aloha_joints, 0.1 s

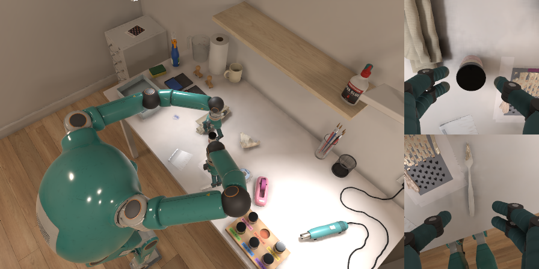R joints 135 71 -117 119 -76 62 -4, 441 -196 107, 0 0 -100, -34 -94 0, 54, tips 0 -36 145, 12 35 146, -12 35 146. L joints 107 23 -68 50 -99 91 -40, 616 0 73, 0 1 -100, -1 -100 -1, 60, tips 0 39 145, 12 -38 146, -12 -38 146. Torso joints 401. Base. Camera 7 -601 1305, 38 42 -82, 77 -64 3
[1.868, 0.393, -1.185, 0.878, -1.725, 1.584, -0.706, 0.47, 0.000, 0.039, 0.145, 0.012, -0.038, 0.146, -0.012, -0.038, 0.146, 2.360, 1.248, -2.042, 2.085, -1.333, 1.077, -0.071, 0.43, 0.000, -0.036, 0.145, 0.012, 0.035, 0.146, -0.012, 0.035, 0.146, 0.401, 0.000, 0.000, 0.000]

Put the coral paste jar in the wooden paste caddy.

[1.885, 0.482, -1.113, 0.968, -1.648, 1.640, -0.559, 0.48, 0.000, 0.040, 0.145, 0.012, -0.038, 0.146, -0.012, -0.038, 0.146, 2.360, 1.246, -2.042, 2.084, -1.333, 1.077, -0.069, 0.45, 0.000, -0.038, 0.145, 0.012, 0.037, 0.146, -0.012, 0.036, 0.146, 0.401, 0.000, 0.000, 0.000]
